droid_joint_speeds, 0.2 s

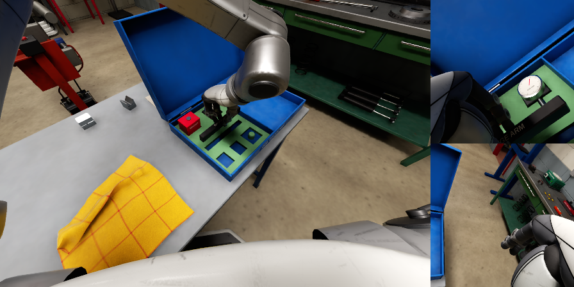R joints 12 114 22 86 -70 86 -172, 467 -488 1217, 0 0 -100, 100 0 0, 104, tips 9 -10 133, 25 112 135, 7 113 135, -11 113 131. L joints 121 19 -97 100 -87 90 -42, 470 -76 915, 0 1 -100, -78 -62 -1, 11, tips 16 -34 134, 26 -61 135, 7 -61 135, -11 -47 60. Torso joints 582. Base. Head -8 54. Camera 127 -14 1271, 58 -8 -81, -14 -99 0

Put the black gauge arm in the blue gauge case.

[0.00, -0.01, 0.00, 0.01, -0.01, 0.00, 0.01, 0.00, 0.000, 0.000, 0.000, 0.000, 0.000, 0.000, 0.000, 0.000, 0.000, 0.000, 0.000, 0.000, -0.11, -0.20, -0.07, -0.17, -0.09, -0.07, 0.01, 1.00, 0.000, -0.005, 0.000, 0.000, 0.000, 0.000, 0.000, 0.000, 0.000, 0.000, 0.000, 0.000, 0.003, 0.000, 0.000, 0.00, 0.00, 0.00]
